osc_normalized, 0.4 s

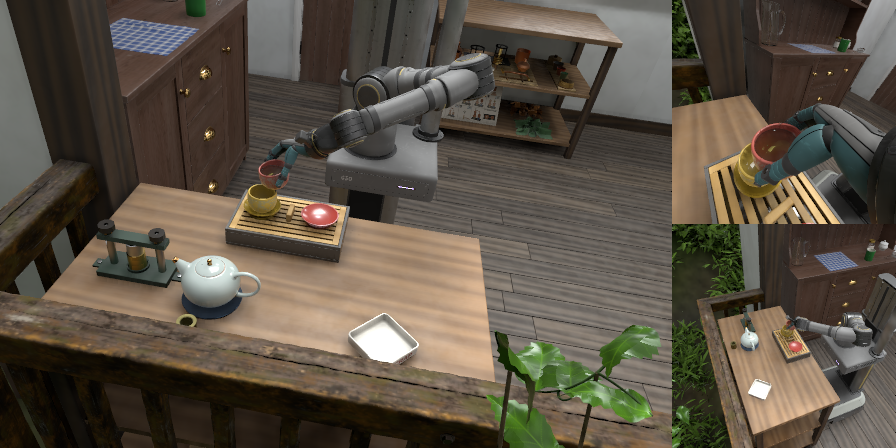R 347 -196 147, 33 -47 -82, -82 -57 0, 62, tips 13 -2 106, 18 73 106, 4 73 106. Base. Camera 1304 36 768, -79 -7 -61, -15 98 9

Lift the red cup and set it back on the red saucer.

[0.001, 0.002, 0.001, 0.025, 0.025, 0.000, -0.17, 0.000, 0.000, 0.000, 0.000, 0.000, 0.000, 0.000, 0.000, 0.000, 0.000, 0.000, 0.000]
